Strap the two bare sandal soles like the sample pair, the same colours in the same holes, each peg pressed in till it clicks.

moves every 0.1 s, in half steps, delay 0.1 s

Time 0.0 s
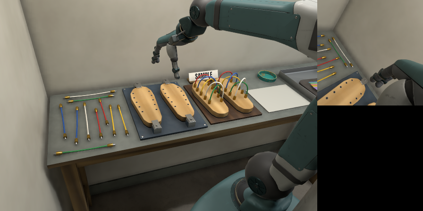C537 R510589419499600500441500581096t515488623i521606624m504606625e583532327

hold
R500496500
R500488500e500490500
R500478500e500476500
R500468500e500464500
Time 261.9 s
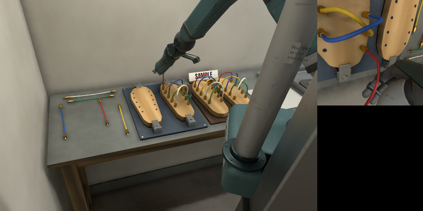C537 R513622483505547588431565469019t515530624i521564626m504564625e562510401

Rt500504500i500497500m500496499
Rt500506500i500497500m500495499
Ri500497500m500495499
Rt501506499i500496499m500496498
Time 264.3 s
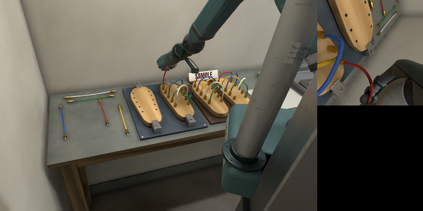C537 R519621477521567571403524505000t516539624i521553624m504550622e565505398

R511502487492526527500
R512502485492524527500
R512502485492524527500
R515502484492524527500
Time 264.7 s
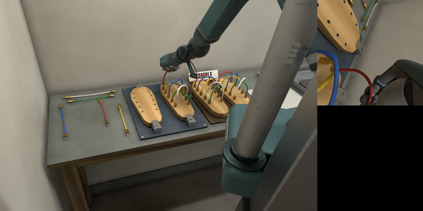C537 R521621474519575563403506522000t516539624i521553624m504550622e566504398

R515504484491524529500
R514504486493524529500
R514504486493524529500
R513504488491522529500
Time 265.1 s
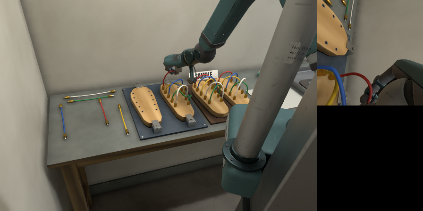C537 R523622471513582556409488539000t516539624i521553624m504550622e567503397

R510502491489522528500
R509504493487522527500
R510504497486522527500
R508504501486522527500
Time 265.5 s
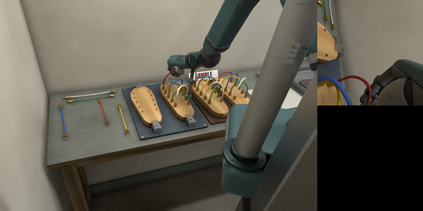C537 R525623468504588547420474555000t516539624i521553624m504550622e568503398

R507502503484522526500
R507504503484522526500
R507504503484522526500
R507504505486522527500
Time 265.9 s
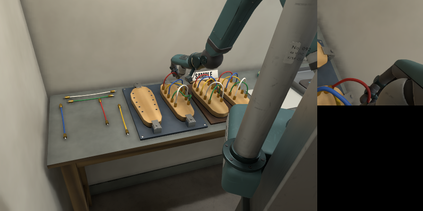C537 R526624469494593537436468570000t516539624i521553624m504550622e569504399

R507504505486522527500
R507506503484522526500
R507508503484522526500
R506514502486520525500
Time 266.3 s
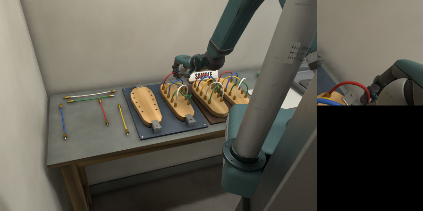C537 R527626469482594529455466583000t515539624i521553624m504550622e570505401

R504520501490518522500
R502516501493510512500
Ri500498499
hold
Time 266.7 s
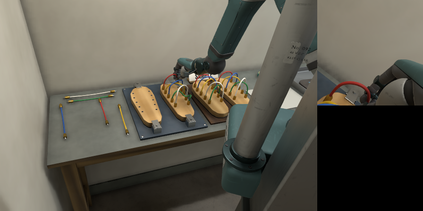C537 R527629469473593525468467589000t516539624i521553624m504550622e569507404

R502500501500500500500
Ri500497499
R500500500
hold
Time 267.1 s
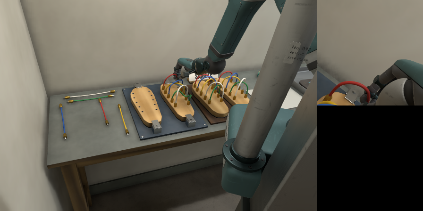C537 R527629469473593525468467589000t516539624i521553624m504550622e569508404

hold
hold
R500510494
R500520489
R499522491
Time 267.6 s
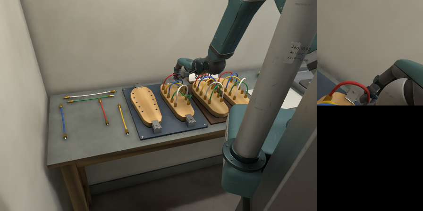C537 R527629469473593525468467589000t516539624i521552624m504550622e569508404

R499516497
R498512499
R500510500501500498500
R503508503498498495500
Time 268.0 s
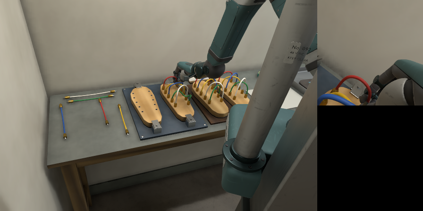C537 R527632468473593525468467589000t516539624i521552624m504550622e568510406

R507508509495498492500m501501501
R508506512490498488500
R509506514485496483500m501502501
R508506514484494481500m500503502
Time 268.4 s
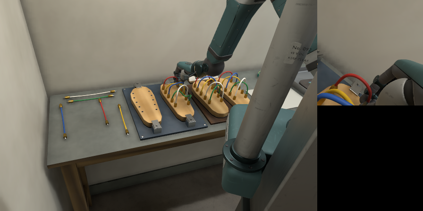C537 R528633469478595521465472590000t516539624i521552624m505549621e569509405

R505504510486492480500m499503502
R502504507486490480500m499503501
R499502504486488480500t499503500
R497502503486486480500t499504499m499501500
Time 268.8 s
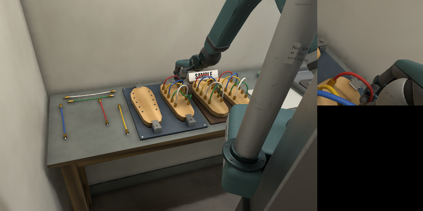C537 R530633470491599510457487590000t517540624i521552624m504551623e570508404

R497500503488486480500t499505499i499498499m500498499
R499502502492490488500t499505498
hold
Rm501498499
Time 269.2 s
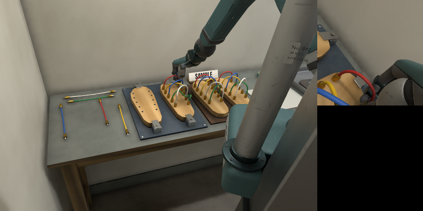C537 R529633471502600502449500586000t516541624i521552624m504552622e570507404

R502502501500500500500t499504498m501496499
hold
R504506500t498500500
R504510500t498501500
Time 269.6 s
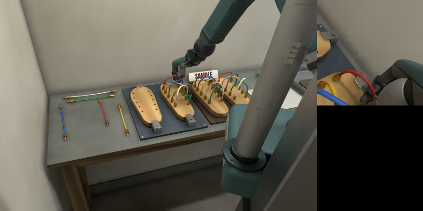C537 R529633471503600502449500586000t516541624i521552624m505551622e570507404

R505512498t498502500m500498500
R505516498t498504499i500499499
Rt498506499m500499500
Rt498507498i500497499
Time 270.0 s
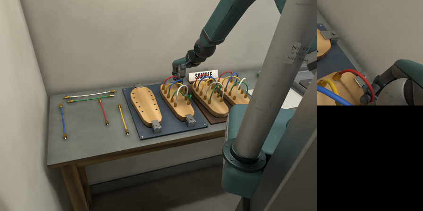C537 R530634470502600502449500586000t516540624i521553624m505549622e569508404

R502510501
hold
hold
R503514499
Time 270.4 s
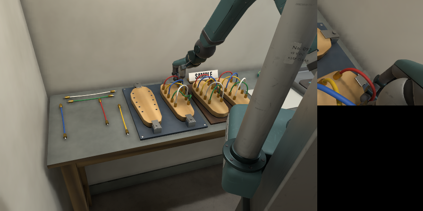C537 R530634470503600502449500586000t516542624i521554625m505549622e569508404

R503518499
R503522499
R503526499t498499499
Ri500497499
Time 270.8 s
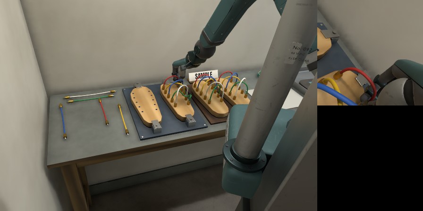C537 R530635470502600502449499586000t516542624i521555625m505548622e569508405

hold
Rt498500500
hold
Rt500497501i499498501m499503505
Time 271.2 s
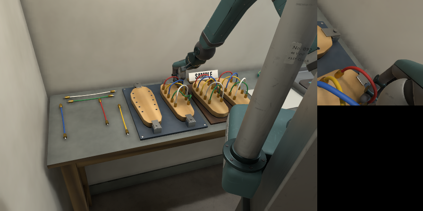C537 R530636470502600502449499586000t515539624i522553624m505547621e569509405

R502508501
R500500500t500499500i500498501m499503504
R500498500i500495500m500501503
R500496500i500495499
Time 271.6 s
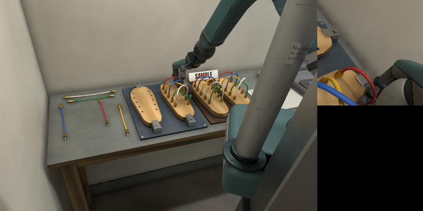C537 R530635471503600502449500586000t515537624i521553626m504546623e569509405

R500494500t500503499i499498499m500502501
R500492500t500505499i499497499m500501500
Rt500505499
hold
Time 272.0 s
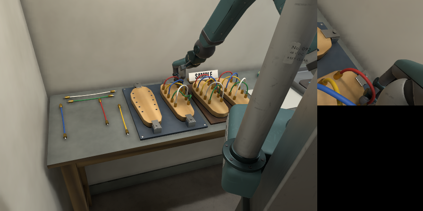C537 R529635470503600501449500586000t515538624i521551625m504547625e569508404

hold
Ri500497499
hold
R502496501
hold
Rt500503499
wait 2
R499496504t500502499i499499499m500501500
R500494506t500496500i500505500m500508501
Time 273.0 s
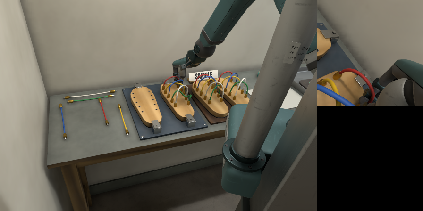C537 R530634471503600502449500586000t515540624i522550626m504547625e569508404

R509484510500502500500t500491500i500512500m500515500
R522470515500506500500t500490500i500514500m500517500
R526452516500506500500t500491501i500512500
R523438513500506500500t500495500i500506500
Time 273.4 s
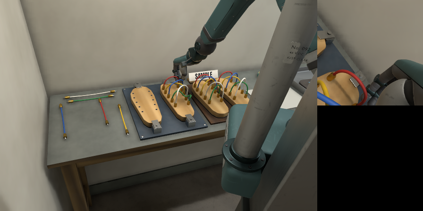C537 R531631473503600502450500587012t515533624i521560625m504560625e571506404

R517434511t500498500
R512444507
R507466505
hold
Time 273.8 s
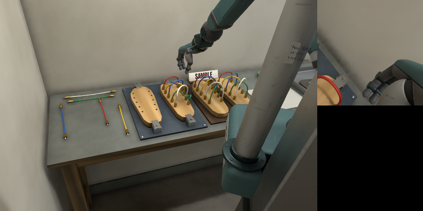C537 R535619475503600502453500588023t515528624i521566625m504566625e576500398

hold
hold
hold
hold
R500502500
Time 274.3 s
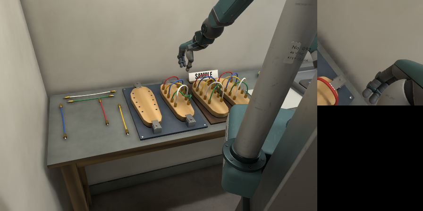C537 R535617475503600502453500588023t515528624i521566625m504566625e576499397

hold
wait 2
Rt500499501i500502501m500499500
Rt500491502i499512502m500493496
Rt500477502i497526502m501482478
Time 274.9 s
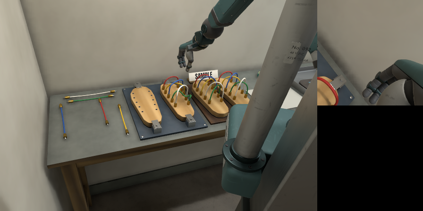C537 R535617475503600502453500588024t515527625i521567626m504565625e576499397

Rt500466499i495534498m502480462
Rt500469497i495528496m501486461
Ri498516496m500495473
Rt500491498i498506498m501500486
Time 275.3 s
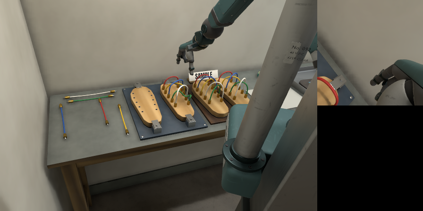C537 R535617475503600502453500588065t515493624i516603625m506543584e576499397

hold
Rm501500497
R479506494499498502500t500512501i500488501m500500499
R441514486499494504500t500511501
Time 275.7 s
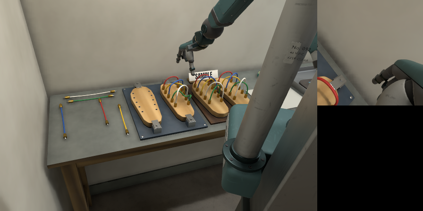C537 R535617475503600502453500588071t515488623i515605624m506544575e576499397

R411522481499490504500t500513500i500487500
R401524479500488504500t500510496i500488489
R399524478500488506500t500511490i500486483
R400524476500488506500t501512483i501489484
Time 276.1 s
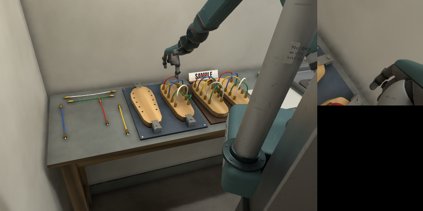C537 R517622472500600501446499584044t515505623i515585620m506544574e569503399

R398524476498490506500t500509486i501490492
R398524476498490506500t501511491i502490498
R400522476498490506500t501511497i501495500
R400522476500490506500t501506499i500499499
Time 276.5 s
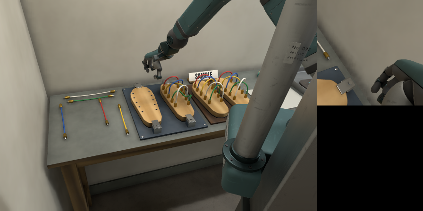C537 R497627467496600499440498580024t516518607i517571608m506544574e559510400

R400524476500492506500t500500499i500497499m500500499
R399524478498492506500t500499500i500498500m500500499
R401522479498492506500t500501500m500499500
R403522478498492506500t500504500m500500501
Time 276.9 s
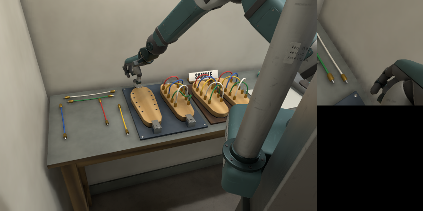C537 R476632463493600497435498576020t517522606i517569607m506544574e549520400

R412524479498494506500t500501499i500498499m500500501
R424526481498496506500t500502500i500499500
R446532486499496504500t500501500i500498500m500500499
R471540493t500503499i500496499m500500497
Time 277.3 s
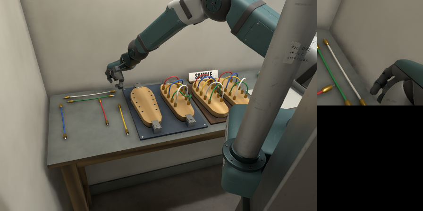C537 R459637460490599495432497574016t517524606i517568607m506543575e540531399

R488536498t500501500i500501500m500501500
R496518499m500500501
Rt500499501
hold
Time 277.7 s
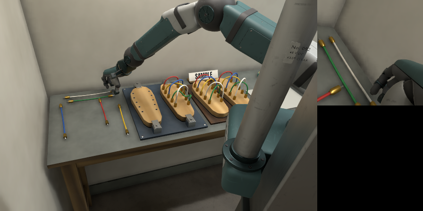C537 R456643459490599495432497573015t517526606i517568607m506544574e537537399

hold
hold
R502514501
R504530501
R504538501
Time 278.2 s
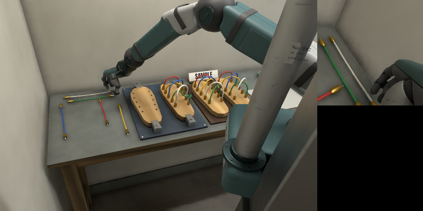C537 R456645459490599495432496573016t517526607i517569607m506543574e537538399

R504536501
R503530499
R503524499
R500512500
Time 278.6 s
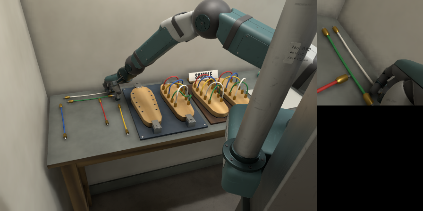C537 R457652459490599495432496573016t517526607i517569607m506543574e536543401

hold
hold
Rt501505500i501495500
hold
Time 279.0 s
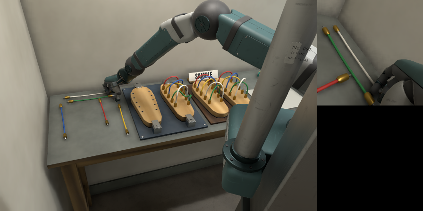C537 R457652459490599496432496573016t517526606i517569607m506543574e536544401

Ri500495500
Ri500495500
Ri500495500
Rt500501500i501495500
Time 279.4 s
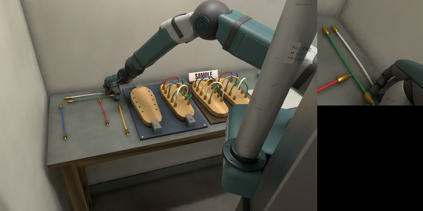C537 R456652459490599496432496573008t518530606i518563608m506543574e536544401

Rt500502500i501495500
Rt500503500i501495500
Rt500504500i500495500
Rt500501500i500499499
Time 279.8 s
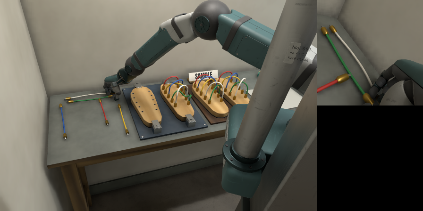C537 R456652459489599496432496573004t518532606i519559608m506543574e536544401

Rt500503499i500497498m500500498
Rt500505498i501494497m500500497
Rm500500497
Rm500500497
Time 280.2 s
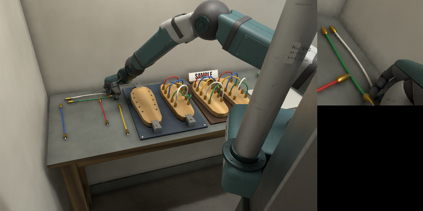C537 R456652459489599496432496573002t518534606i518557607m506543572e536544401

Rt501505498m500500497
Rm500500497
Rm500500497
Ri501494498m500500497
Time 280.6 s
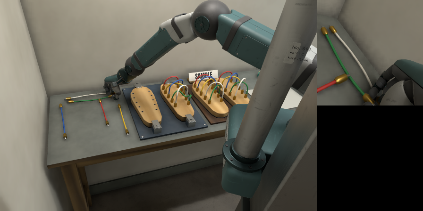C537 R456652459489599496432496573001t518534606i519557607m506544569e536544401

R503498499
R503492499m500500497
R500486500
R500482500
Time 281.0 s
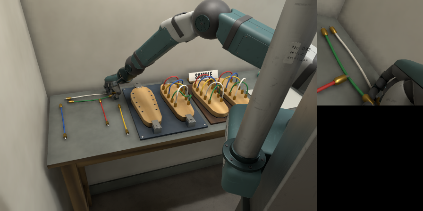C537 R457651459490599496432496573001t518534606i519557608m506544565e536543401

R500486500t500506497m500501498
hold
hold
hold
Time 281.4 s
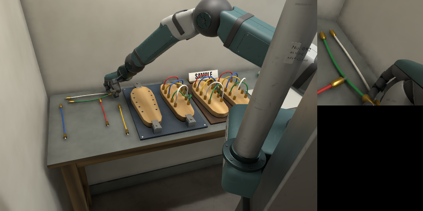C537 R457649459490599496432496573001t517535606i518557608m506545563e536541400

R500480500t501506497i501493496
R500456500t502510495i502490494
R500432500i502489494
R501416498t502510495
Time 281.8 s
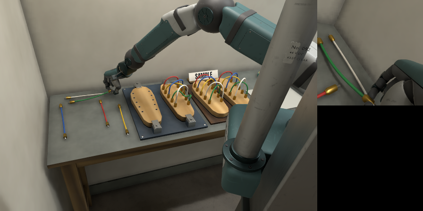C537 R456643459490599496432496573000t517535605i519556608m506545563e537538400

R501404492501496496500
R503400486503490493500
R506414474505480487500
R508436467507474481500
